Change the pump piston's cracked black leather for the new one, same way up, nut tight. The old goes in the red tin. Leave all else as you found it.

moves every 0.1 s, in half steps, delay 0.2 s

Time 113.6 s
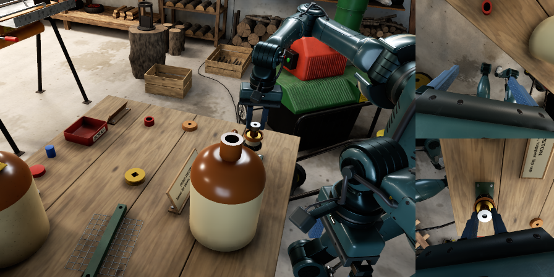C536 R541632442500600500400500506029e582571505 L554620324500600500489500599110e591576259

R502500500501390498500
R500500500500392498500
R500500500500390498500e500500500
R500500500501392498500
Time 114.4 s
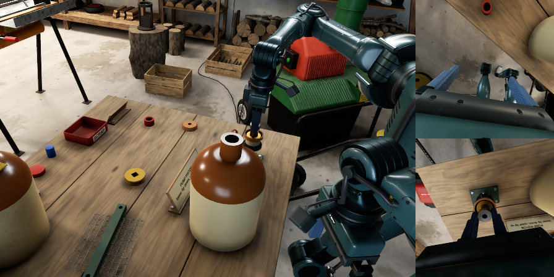C536 R541632442500600500482500402028e582572505 L554620324500600500489500599110e591576259

R500500500502392500500
R500500500502392500500
R500500498502392500500e498498499
R500500498502392500500
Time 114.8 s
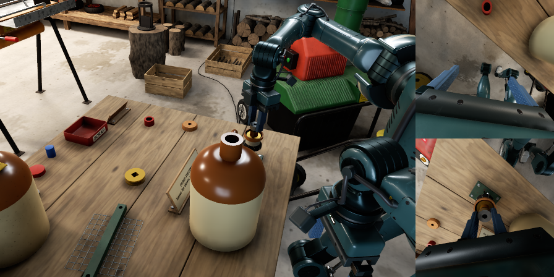C536 R541632442500600500557500418028e582572505 L554620324500600500489500599110e591576259

R501500498502390500500
R501500498500390500500
R501500498500390500500e500496498
R501500498500392500500
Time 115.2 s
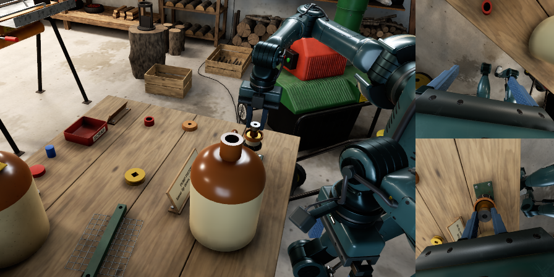C536 R541632443500600500598500480028e582572505 L554620324500600500489500599110e591576259

R501500498501390498500
R502500500501392498500
R500500500500390498500
R500500500500390498500e500500500
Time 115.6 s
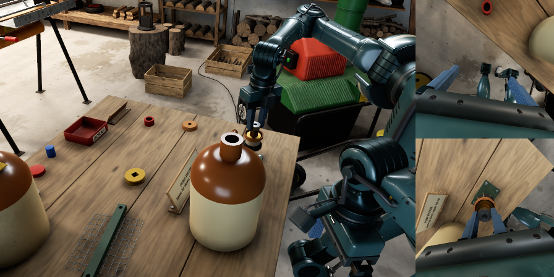C536 R541632442500600500583500555028e581572505 L554620324500600500489500599110e591576259

R500500500502390500500
R500500500502392500500
R500500500501392498500
R500500500501390498500e498496499
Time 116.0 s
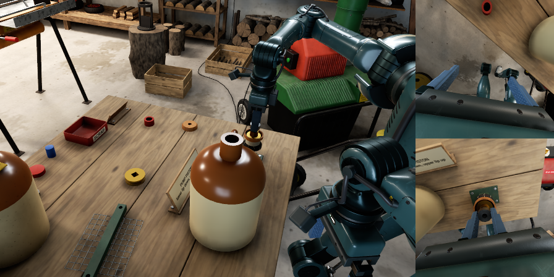C536 R541632442499600500520500598027e582573505 L554620324500600500489500599110e591576259

R500500500502398500500
R500500498502434500500
R500500498502474500500
hold
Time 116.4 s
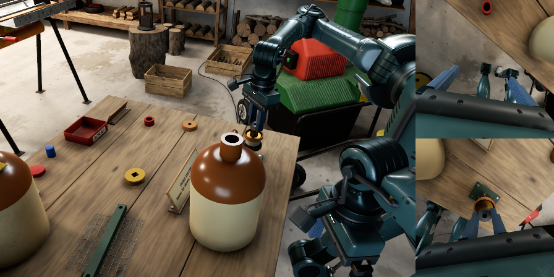C536 R541632442500600499447501585027e582573506 L554620324500600500489500599110e591576259

hold
R500500498502506500510
R500500498502518500500
R500500498502552500500
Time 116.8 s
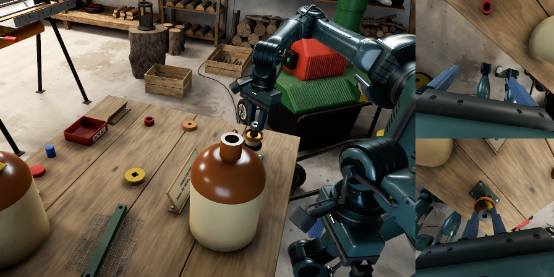C536 R541632443500600499438501578027e582573505 L554620324500600500489500599110e591576259

R500500500500588500500
R500500502500604502500e502496501
R500500502500608502500
R500500500500608500500
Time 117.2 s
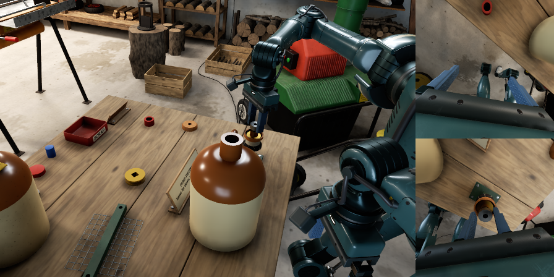C536 R541632442500600500468500595037e581573505 L554620324500600500489500599110e591576259

R500500500498610500500
R500500500498608500500e502492500
R500500500500610500500
R500498500500610500500
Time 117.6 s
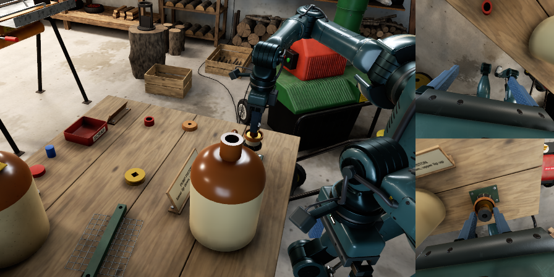C536 R541632442500600500543500590037e582573505 L554620324500600500489500599110e591576259

R500500500500610500500
R500500500500608502500
R500500500500608502500
R502500500499608502500e502494500
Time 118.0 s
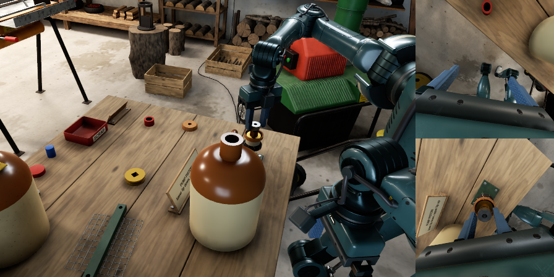C536 R541632442500600500594500533037e582572505 L554620324500600500489500599110e591576259

R500500500498608500500
R500500500498610500500
R500502500500608500500
R500500500500608500500
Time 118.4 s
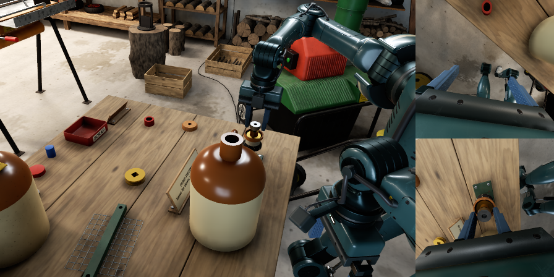C536 R541632442500600500591500458037e582572505 L554620324500600500489500599110e591576259

R500500500500608502500e500496500
R500500500500610502500
R500500500500610500500
R500500500498608500500e500498498
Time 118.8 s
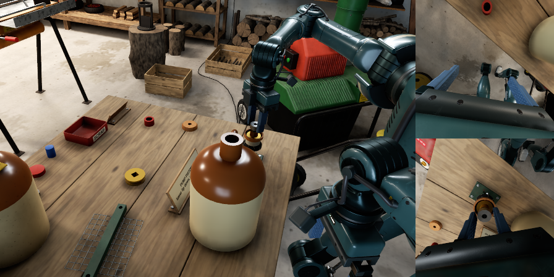C536 R541632442500600500535500406037e582572505 L554620324500600500489500599110e591576259

R500500500498608500500
R500500500500608502500
R500500500500608500500e500492498
R500500500500608500500
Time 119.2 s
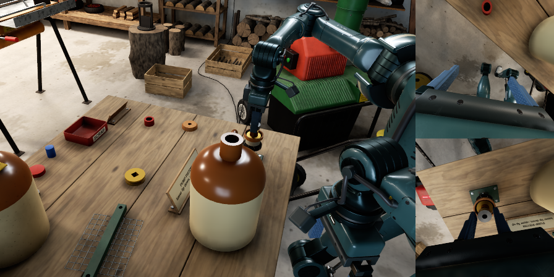C536 R541632442500600500459500409037e582571505 L554620324500600500489500599110e591576259

R500498500500608500500
R500500500500608500500
R500500500499602502481
R500500500500560502500
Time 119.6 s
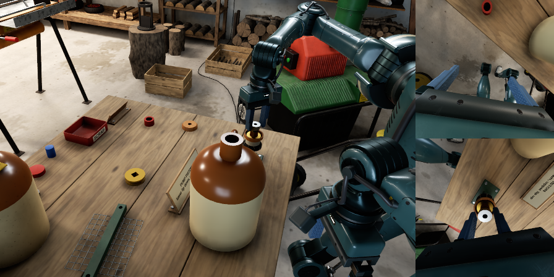C536 R541632442500600500407500463037e582571505 L554620324500600500489500599110e591576259

R500500500500508500500
R502500500500452498500
R502500500500414498500e500496498
R502500500500394498500
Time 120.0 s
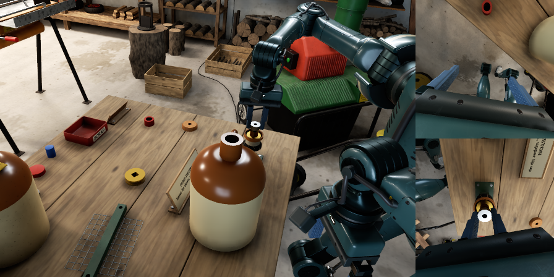C536 R541632442500600500400500506028e582571505 L554620324500600500489500599110e591576259

R502498500500392498500
R502498500501392498500
R502498500501392498500e498498499
R502498500501390498500
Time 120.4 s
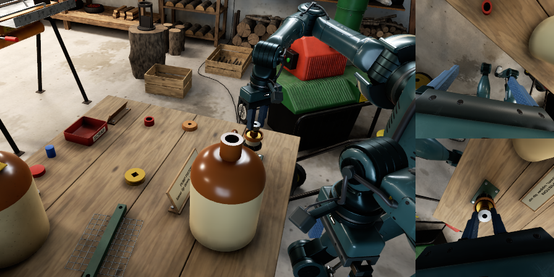C536 R541632442500600500419499442027e582571505 L554620324500600500489500599110e591576259

R502498500502390500500
R502498500502392500500
R502498500504390499500e495496495
R502496500504392499500
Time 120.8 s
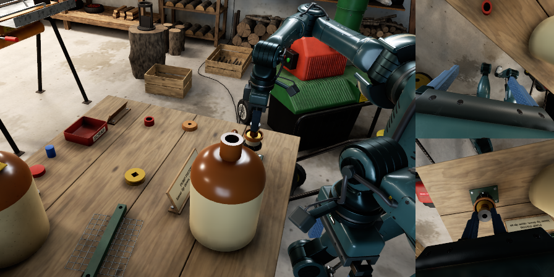C536 R541632442499600499482499402027e582572505 L554620324500600500489500599110e591576259

R502496500504392499500
R502496500502392500500
R502496500502390500500e497494497
R502496500502390500500
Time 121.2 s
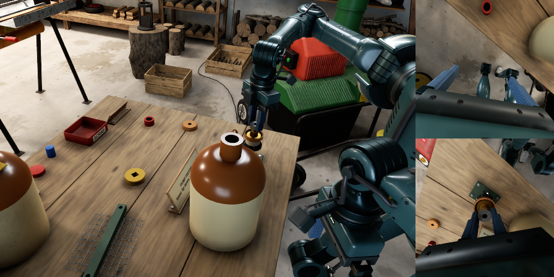C536 R541632442500600499556499417027e582572505 L554620324500600500489500599110e591576259

R502496500502392500500
R502494500502392500500
R502494500502390500500
R502494500502390500500
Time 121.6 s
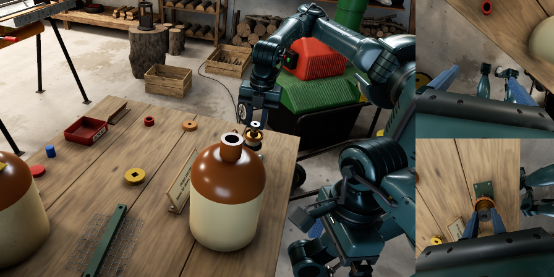C536 R541631442500600499598500480027e582572505 L554620324500600500489500599110e591576259

R502494500502390500500e497492497
R502494500502392500500
R502494500502390500500
R502494500502392500500
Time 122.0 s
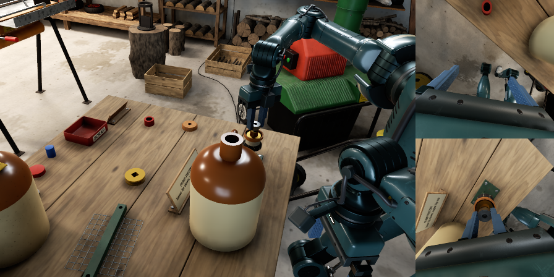C536 R541631442500600499583500555027e582572505 L554620324500600500489500599110e591576259

R502492500502392501500
R502492500502392501500
R502492500502390500500e497492497
R502492500502390500500
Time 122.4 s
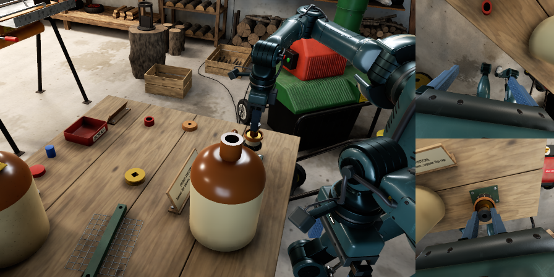C536 R541631442500600499521501598027e582573505 L554620324500600500489500599110e591576259

R502492500502398500500
R500498500500434500500
R500500500500474500500
hold
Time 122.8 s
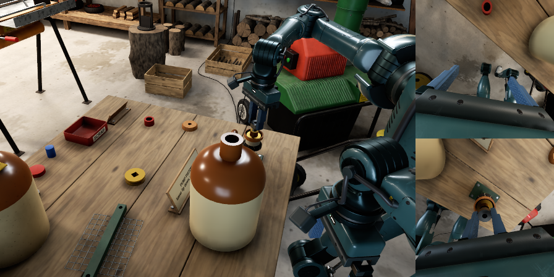C536 R541630442500600500447500585027e582573505 L554620324500600500489500599110e591576259

hold
R500500500500540500500
R500498500500578500500
R500498500500594500500
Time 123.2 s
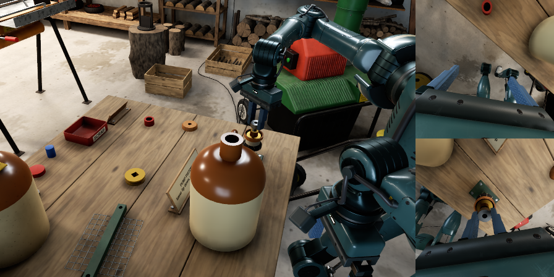C536 R541630442500600500438500578027e582573505 L554620324500600500489500599110e591576259

R500496500500588500500e500494500
R500482500500558500500
R500462500500526500500
R494448501500510500500
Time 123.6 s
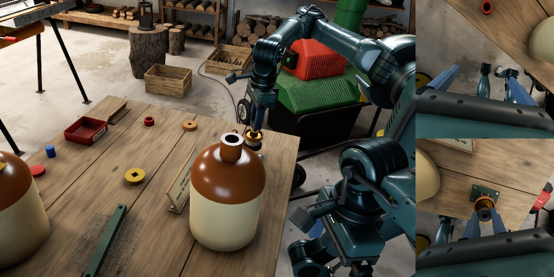C536 R541630442500600500492500600027e582573505 L554620324500600500489500599110e591576259

R487448505500510500500
R472466513500522500500
R462490520500532500500
R456508523500536500500
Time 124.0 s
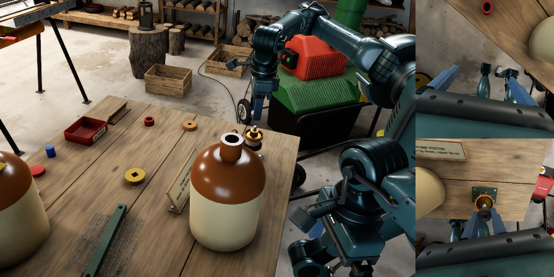C536 R540621443500600500506500600027e581570505 L554620324500600500489500599110e591576259

R452514524500538502500e493500496
R452516524500540502500e490496492
R452514522500540502500
R452514522500540500500
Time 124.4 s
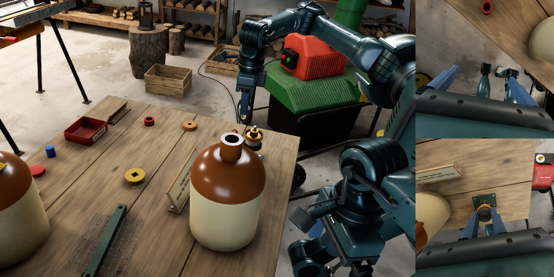C536 R531621447501600500531500595027e580570504 L554620324500600500489500599110e591576259

R454516524500540500500
R454518522500538502500
R458526521500536502500
R469548516500526500500
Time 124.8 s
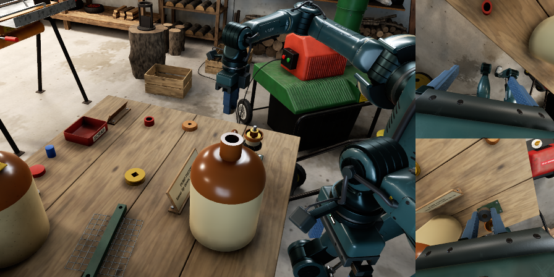C536 R522624452501600500557500582027e577570502 L554620324500600500489500599110e591576259

R480574509500516500500
R491598504500508502500
R496610501e491530496
R500612500e488528493
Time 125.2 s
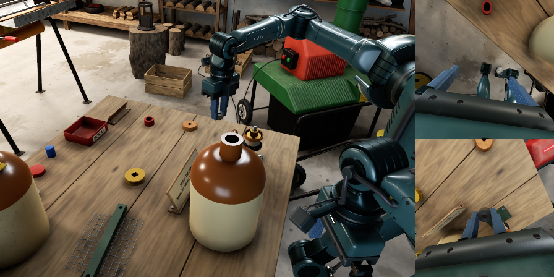C536 R515634455501600500572500569027e574573500 L554620324500600500489500599110e591576259

R500606500e485526489
R502584500e488526493
R500560500
R500532500
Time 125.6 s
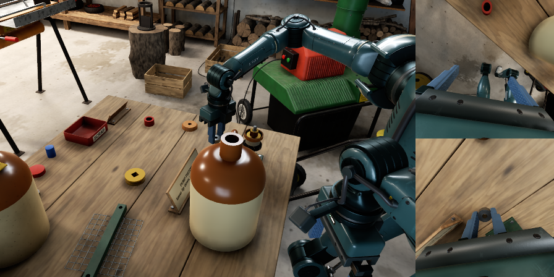C536 R514657456500600500573500568027e571579498 L554620324500600500489500599110e591576259

R500516500500500500510
hold
hold
R500500500
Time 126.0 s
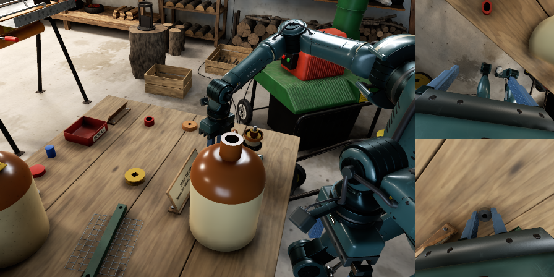C536 R514665456500600500573500568033e569582497 L554620324500600500489500599110e591576259

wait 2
R500478500
R500452500
R500418500
R502398500
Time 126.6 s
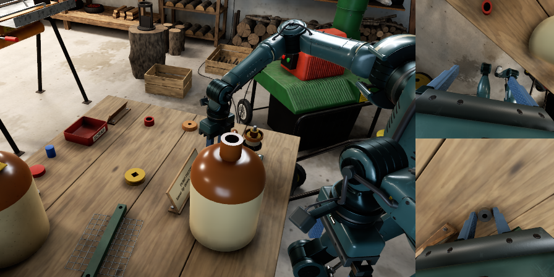C536 R514664456500600500573500568037e570582497 L554620324500600500489500599110e591576259

R500386500
R502388500500500500503
R511398495500496498500e514466507
R526412487500490498514e516468508
